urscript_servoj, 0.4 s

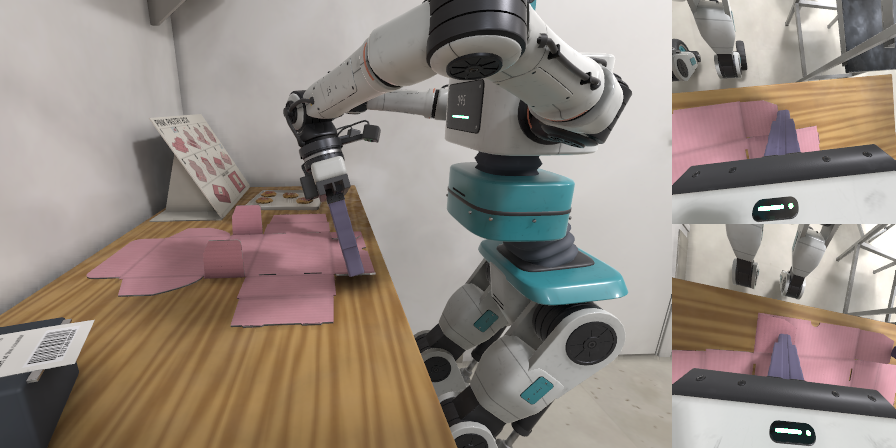R joints 97 17 -101 89 -65 76 -115, 395 12 24, -26 19 -95, -2 98 20, 0. L joints 111 40 -117 104 107 -97 62, 385 264 45, -26 30 -92, -2 95 31, 0. Torso joints 276. Base. Camera 422 812 290, -2 -95 -30, -100 2 -1
servoj([1.6880, 0.2913, -1.7598, 1.5580, -1.1305, 1.3332, -2.0017]) # right
rq_move(255) # right
servoj([1.9377, 0.6919, -2.0394, 1.8194, 1.8645, -1.6907, 1.0816]) # left
rq_move(255) # left
set_torso([0.276])
set_base([0.000, 0.000, 0.0000])

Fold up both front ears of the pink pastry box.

servoj([1.6743, 0.2851, -1.7651, 1.5515, -1.1367, 1.3184, -2.0081]) # right
servoj([1.9608, 0.7298, -1.9349, 1.8060, 1.9772, -1.6735, 1.0357]) # left
rq_move(254) # left
set_base([0.000, 0.000, -0.0002])
